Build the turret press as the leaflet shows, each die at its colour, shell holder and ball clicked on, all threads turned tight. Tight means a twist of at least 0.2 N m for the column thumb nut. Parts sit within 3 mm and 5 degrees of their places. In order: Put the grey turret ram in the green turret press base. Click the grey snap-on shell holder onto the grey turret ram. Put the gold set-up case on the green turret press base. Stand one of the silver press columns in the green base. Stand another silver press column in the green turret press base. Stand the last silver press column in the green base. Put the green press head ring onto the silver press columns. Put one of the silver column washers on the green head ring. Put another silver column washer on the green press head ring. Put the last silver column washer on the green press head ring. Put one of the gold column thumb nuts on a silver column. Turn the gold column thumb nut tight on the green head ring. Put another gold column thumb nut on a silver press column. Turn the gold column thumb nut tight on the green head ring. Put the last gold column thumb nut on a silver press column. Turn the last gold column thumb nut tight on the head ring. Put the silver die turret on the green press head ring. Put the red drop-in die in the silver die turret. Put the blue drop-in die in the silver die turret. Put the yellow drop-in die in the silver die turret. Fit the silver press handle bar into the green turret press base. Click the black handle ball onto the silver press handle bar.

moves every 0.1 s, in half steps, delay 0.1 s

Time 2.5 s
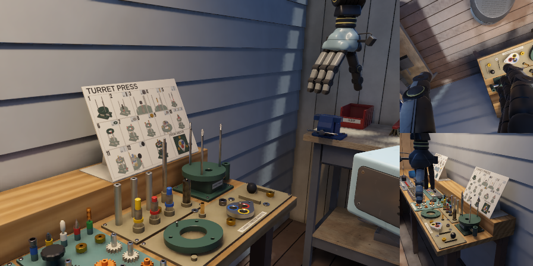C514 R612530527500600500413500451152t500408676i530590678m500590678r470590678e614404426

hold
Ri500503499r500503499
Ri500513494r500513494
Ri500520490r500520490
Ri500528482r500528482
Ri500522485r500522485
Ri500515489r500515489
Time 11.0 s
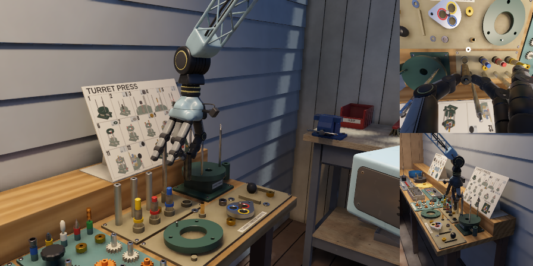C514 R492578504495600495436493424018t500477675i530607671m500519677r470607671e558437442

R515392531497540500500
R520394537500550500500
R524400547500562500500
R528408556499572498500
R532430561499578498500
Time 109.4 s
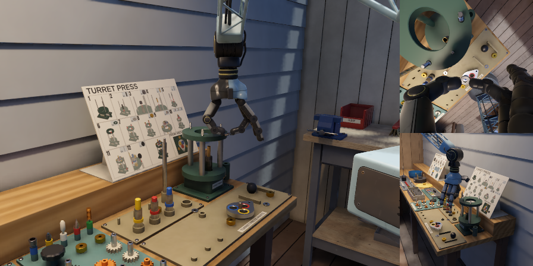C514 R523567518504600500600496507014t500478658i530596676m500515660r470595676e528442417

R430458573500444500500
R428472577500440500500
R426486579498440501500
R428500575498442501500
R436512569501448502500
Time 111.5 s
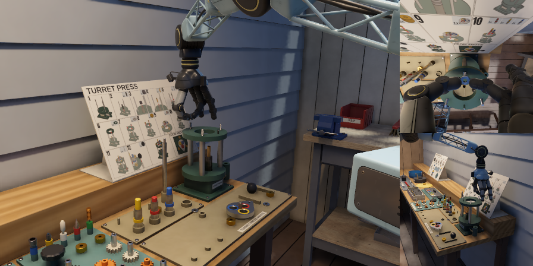C514 R494563549502600503562496578014t500478658i530595676m500515660r470594676e534468443

R503520500
R501512502
hold
hold
hold
R500506500
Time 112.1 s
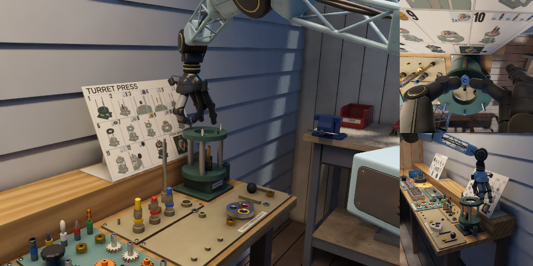C514 R494567549500600502562499578014t500478658i530595676m500515660r470594676e535469444

R500514500
R500518500
R500516500
R502512499
R500508500
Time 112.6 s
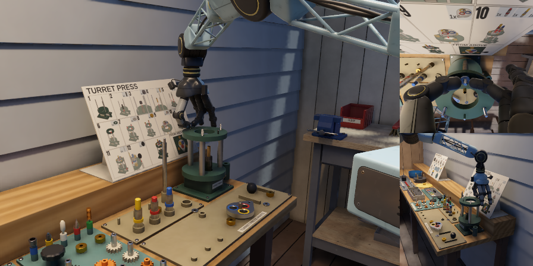C514 R494570549500600502562499578014t500478658i530595676m500515660r470594676e534470444

R500504500
hold
hold
R500498500t500504498m500494498
R500494500t500501499m500498499
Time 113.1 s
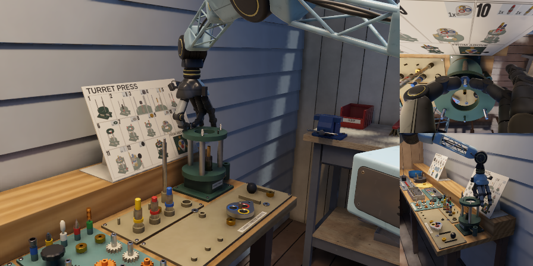C514 R494572549500600502562499578014t500478658i530595676m500515660r470594676e534471444

Rt500499500m500501500
R500496500
R500496500t500498500m500502500
R500494500t500497500i500510495m500505500r500510495
R502480499t500494500i500519489m500508500r500520489
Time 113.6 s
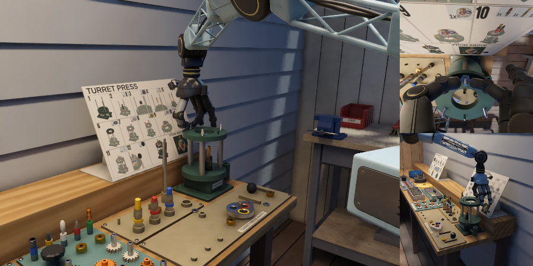C514 R494570549500600502562499578017t500477658i530595676m500517660r470594676e534470444

R502462496t500494500i500520488m500509500r500518490
R503446480500502500500t500497500i500519487m500506500r500516490
R505444459501506502500i500513490r500512491
R508452432502508503500i500508494r500511492
R510466411504510502500i500505496
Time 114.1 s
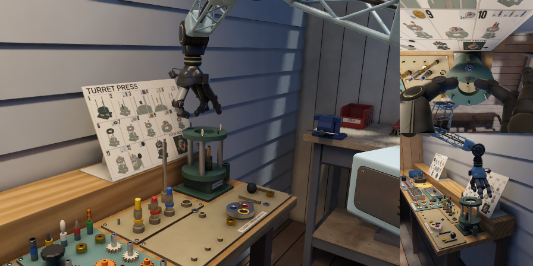C514 R494559543498600503564499577030t500472657i530621660m500526660r470619662e534460439

R513480399504512502500r500504497
R512488395506512501500r500501499e485418402
R513496392506512501500e486428403
R511504390504512502500e492438407
R514520393503512500500r500503498e494450418
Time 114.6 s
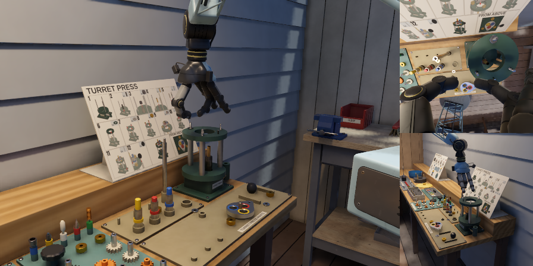C514 R497556516496600509572497569031t500472657i530624657m500526660r470622659e531436414

R513536399504512499500
R509558417504510499500r500502498
R507578435503508500500r500501499
R505596462
R502604486
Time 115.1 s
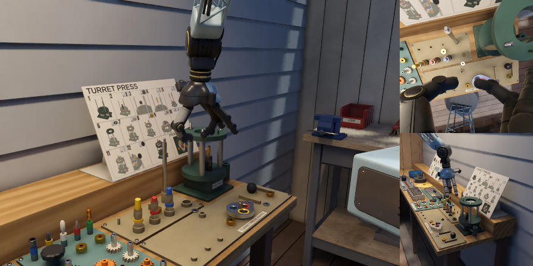C514 R500570493496599513578496562031t500472657i530624657m500526660r470625657e528428399

R500608497
R500608500
R500602500
R500594500e479558535
R502576499
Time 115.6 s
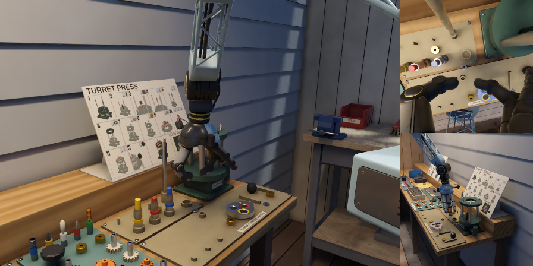C514 R499599492496599512578496562031t500472657i530624657m500526660r470625657e522443408

R502556499
R500534500
R501520502
R500512500
R500508500
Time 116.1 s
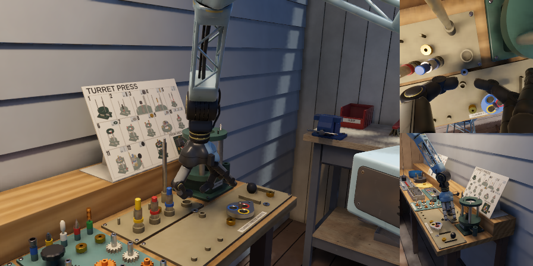C514 R500610492496599512578496562031t500472657i530624657m500526660r470625657e519451414

R500504500
R500502500
hold
R500500500
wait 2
R500514500500502500500
R499528498
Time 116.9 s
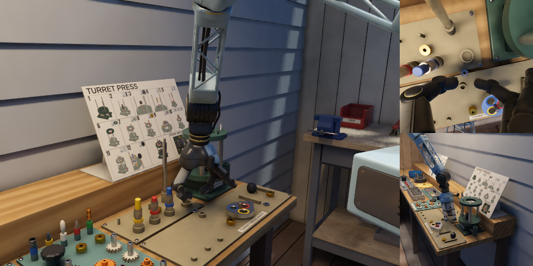C514 R500611492496599512578496562031t500472657i530624657m500526660r470625657e519452414

R499538498
R500540500
R500536500
R500528500
R502518499
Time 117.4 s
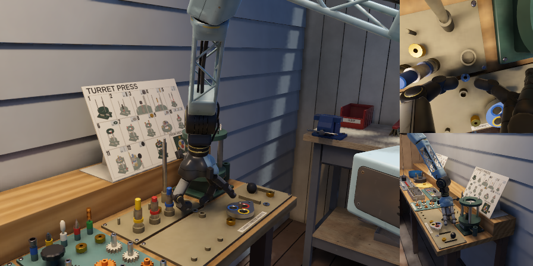C514 R499621492496599512579496561031t500472657i530624657m500526660r470625657e518459418

R503508500
R501504502
hold
R499500498498500501500
hold
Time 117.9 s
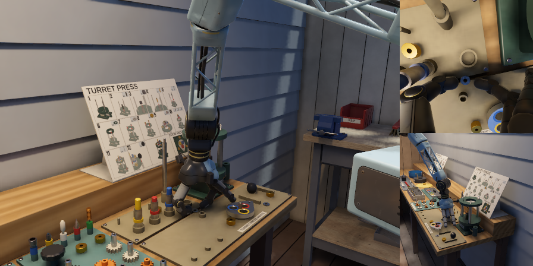C514 R499623492496599512579496561031t500472657i530624657m500526660r470625657e518461419

hold
Rt500502500m500498500
Rt500505500m500495500
hold
Rm500495500
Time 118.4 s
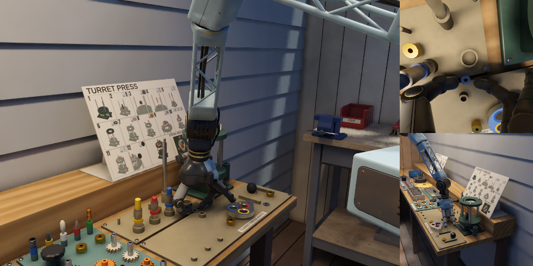C514 R499623492495599512579496561027t500473657i530624657m500524660r470625657e518460419

Rt500503500m500495500
Rt500503500m500495500
Rt500503500m500495500
Rt500504500m500495500
Rt500504500m500495500
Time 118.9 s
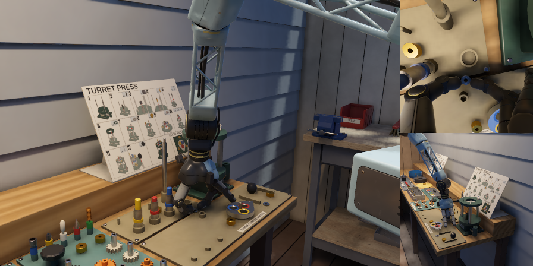C514 R499623492495599512579496561015t500478658i530624657m500517660r470625657e518460419

Rt500500499m500499499
Rt500501498i500497502m500496497r500497503
Rt500503497i500493506m500493495r500493506
Ri500492506r500493506
R500494500t500505498i500492506m500492497r500492506
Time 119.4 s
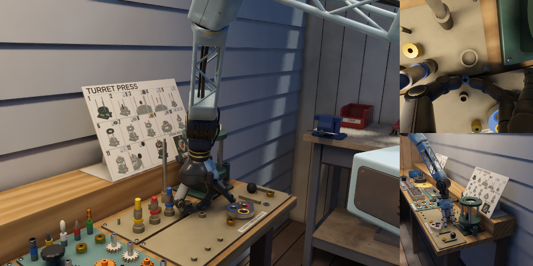C514 R499623492495599512579496561013t500479658i530621659m500515660r470623659e518460419

R500488500i500492506r500492506
R500482500i500492505r500492506
R500482500i500492505r500492505
R501480502i500492505r500492505
R501480502i500492505r500492505
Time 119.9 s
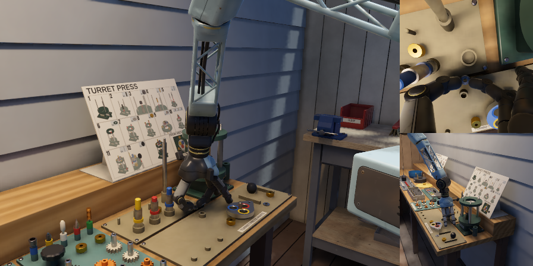C514 R499620492495599512579497561012t500479658i530609668m500515660r470610668e519458418

R500470500i500492504r500492505
R500458500i500492504r500492504
R500436500i500493504r500495502
R502420499
R500404500i500497502r500496501
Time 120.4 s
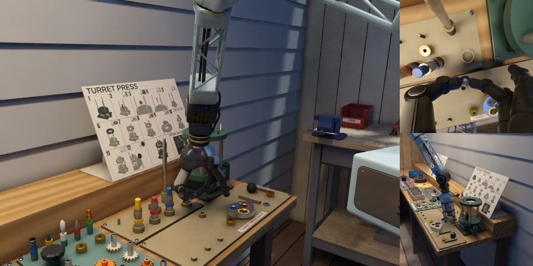C514 R499610492495599512579497561012t500479658i530598675m500515660r470598675e520451415

R500396500e512442452
R501392502
R500392500
R501390502
R503394508
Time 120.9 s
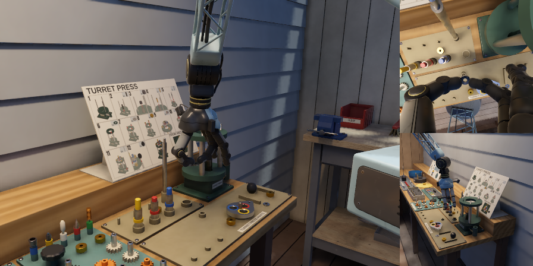C514 R499586492495599512579497561012t500479658i530595676m500515660r470594676e525435403

R512414536499496498500
R526436570499492498500
R537458594499488498500
R537470599500486500500
R537478599500486500500e521522566
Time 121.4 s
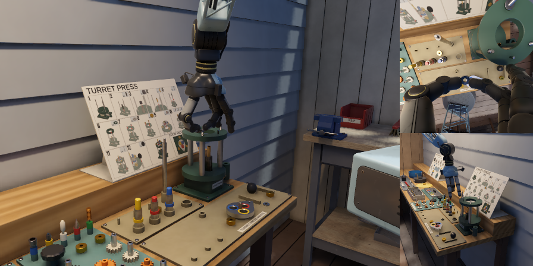C514 R504562505495599511575496566012t500479658i530595676m500515660r470594676e532427405

R537482599500488500500
R539488601500488500500
R540492599501488502500
R537496594501488502500
R531502584501490502500
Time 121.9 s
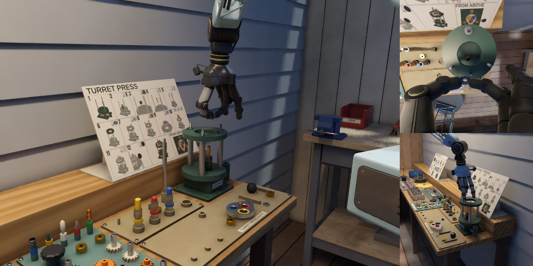C514 R515558531494599510567496574012t500479658i530595676m500515660r470594676e539435424

R524514560501492502500
R514522537501494502500
R507520517
R502514506
R499510498
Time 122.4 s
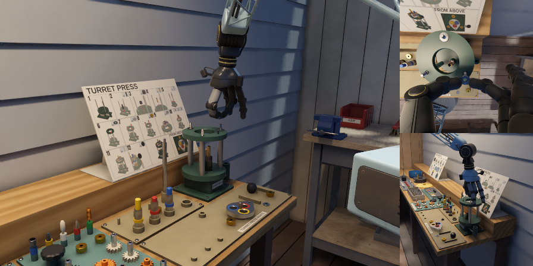C514 R520561546493599510562497579012t500479658i530595676m500515660r470594676e544443436

R499508498
R500506500502500499500
hold
hold
hold
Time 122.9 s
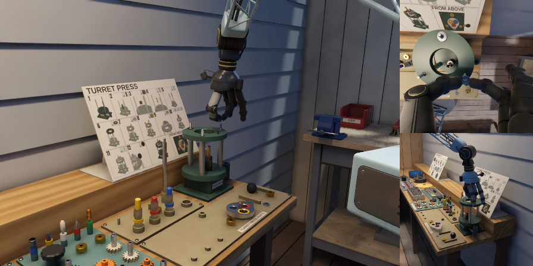C514 R520563546493599511562496579012t500479658i530595676m500515660r470594676e543444436

R500506500500500503500
R502512499
R503516500
R500514500
R500512500
